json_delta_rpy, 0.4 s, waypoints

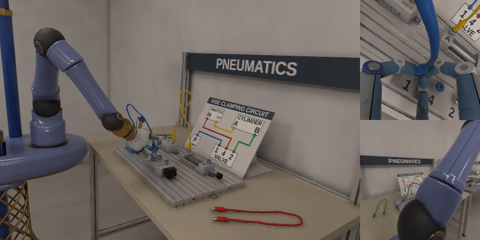R 419 -312 78, 77 14 -62, 17 -99 -1, 8, tips 0 -14 131, 10 7 129, -2 8 129. Base. Camera -77 -1221 461, 54 81 -23, 84 -55 6

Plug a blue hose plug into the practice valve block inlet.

{"arm": {"position": {"x": 0.0, "y": 0.0, "z": 6.0}, "rotation": {"roll": -2.0, "pitch": 7.7, "yaw": -0.1}, "grip": 0.07, "thumb": {"thumb_x": 0.0, "thumb_y": -1.1, "thumb_z": 0.1}, "index": {"index_x": 1.0, "index_y": 0.0, "index_z": 0.0}, "middle": {"middle_x": -2.1, "middle_y": 1.2, "middle_z": 0.5}}, "base": {"forward": 0.1, "left": 0.7, "turn_left": 0.0}}
